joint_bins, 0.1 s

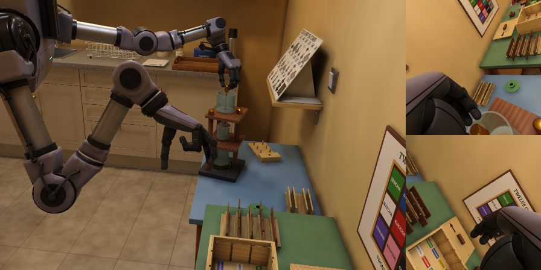R joints 12 16 139 -2 -109 -1, 430 -367 415, 7 -30 -95, 100 -4 8, 90, tips 15 -5 124, 25 99 125, 5 99 125, -11 40 66, -27 38 59. L joints 73 11 32 37 -90 -64, 713 295 404, 0 0 -100, -51 86 0, 27, tips 16 -26 125, 22 -68 125, 5 -68 125, -11 -40 64, -27 -38 57. Torso joints 630. Base. Camera 300 -1056 792, 21 89 -40, 98 -21 5

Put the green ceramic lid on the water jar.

127 129 129 129 128 129 238 128 128 128 128 128 128 128 128 128 128 128 128 128 128 128 115 126 159 126 118 145 95 128 131 128 129 125 128 128 125 128 128 128 128 128 128 128 128 128 128 128
